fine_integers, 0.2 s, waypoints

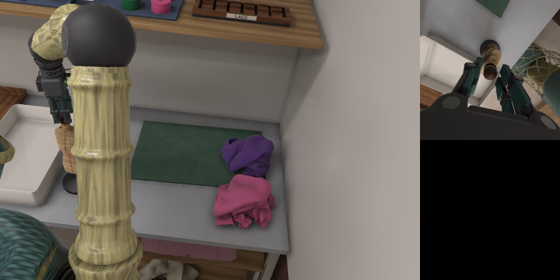R 615 122 328, 0 0 -100, -95 -32 0, 37. Base. Camera -204 -415 1058, 74 6 -67, 15 -99 8
61525,12178,32804,25550,-18247,48,3720,0,0,0

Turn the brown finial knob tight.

61518,12258,32787,29060,-11908,51,3722,0,3,1
